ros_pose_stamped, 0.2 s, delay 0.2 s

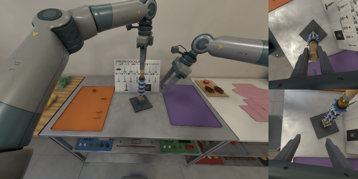R 571 -158 258, 6 42 -91, 99 -12 0, 74. L 660 -37 342, 0 0 -100, 97 -26 0, 26. Base. Head 1 40. Camera 142 0 588, 77 2 -64, 2 -100 0
right_pose: {position: {x: 0.5709, y: -0.1579, z: 0.2578}, orientation: {x: -0.731, y: -0.647, z: -0.164, w: 0.143}}
right_gripper: {position: 0.0740}
left_pose: {position: {x: 0.6601, y: -0.0371, z: 0.3420}, orientation: {x: -0.792, y: -0.610, z: -0.002, w: 0.000}}
left_gripper: {position: 0.0257}
base: {forward: 0.0000, left: 0.0000, turn_left: 0.000}
head: {pan: 0.025, tilt: 0.692}

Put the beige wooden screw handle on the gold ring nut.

right_pose: {position: {x: 0.5708, y: -0.1578, z: 0.2579}, orientation: {x: -0.731, y: -0.647, z: -0.164, w: 0.142}}
left_pose: {position: {x: 0.6599, y: -0.0363, z: 0.3315}, orientation: {x: -0.792, y: -0.610, z: -0.002, w: 0.000}}
left_gripper: {position: 0.0177}
head: {pan: 0.028, tilt: 0.693}
